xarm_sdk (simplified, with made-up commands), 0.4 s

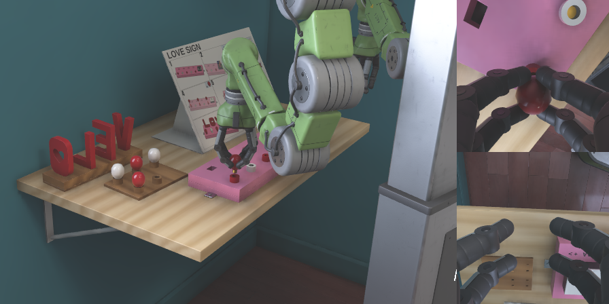R 405 -408 175, 0 0 -100, -35 94 0, 30, tips 18 -23 146, 18 23 147, -18 23 146, -18 -23 147. L 366 106 91, 0 0 -100, -71 -70 0, 3, tips 19 10 146, 18 -10 145, -18 -10 145, -18 11 146. Base. Camera -691 1073 732, 68 -61 -40, -65 -76 4
right.set_servo_cartesian([404.6, -407.7, 175.1, -179.9, 0.0, -159.5])
right.set_gripper_position(203)
right.move_thumb(18.3, -23.5, 146.2)
right.move_index(18.4, 22.6, 146.6)
right.move_middle(-18.4, 22.6, 146.2)
right.move_ring(-18.4, -23.4, 146.7)
left.set_servo_cartesian([365.8, 106.0, 90.8, 179.8, 0.1, -45.3])
left.set_gripper_position(22)
left.move_thumb(19.2, 9.8, 145.8)
left.move_index(18.4, -9.6, 145.3)
left.move_middle(-18.4, -9.6, 145.3)
left.move_ring(-18.4, 10.7, 145.7)
base.move(0.0, 0.0, 0.0)

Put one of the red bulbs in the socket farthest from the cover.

right.set_servo_cartesian([404.9, -407.7, 175.0, -179.9, 0.0, -159.5])
right.set_gripper_position(201)
right.move_index(18.4, 22.3, 146.7)
right.move_middle(-18.4, 23.5, 146.4)
right.move_ring(-18.4, -23.8, 146.4)
left.set_servo_cartesian([365.8, 105.4, 75.9, 179.8, 0.1, -52.6])
left.set_gripper_position(0)
left.move_thumb(18.5, 5.4, 144.2)
left.move_index(18.4, -2.1, 142.5)
left.move_middle(-18.4, -2.0, 142.3)
left.move_ring(-18.4, 2.5, 142.4)
